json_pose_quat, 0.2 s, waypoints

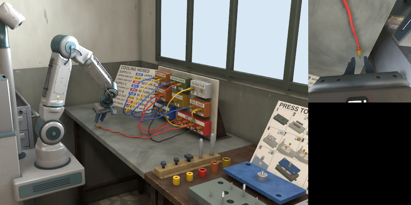R 373 200 50, -12 51 -85, -98 -22 0, 26. Base. Camera -266 -1459 611, 50 83 -25, 86 -51 0
{"arm": {"position": [0.373, 0.200, 0.050], "rotation": [0.171, -0.750, 0.602, 0.215], "gripper": 0.026}, "base": [0.000, 0.000, 0.000]}

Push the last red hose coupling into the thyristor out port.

{"arm": {"position": [0.373, 0.200, 0.030], "rotation": [0.169, -0.751, 0.600, 0.219]}}
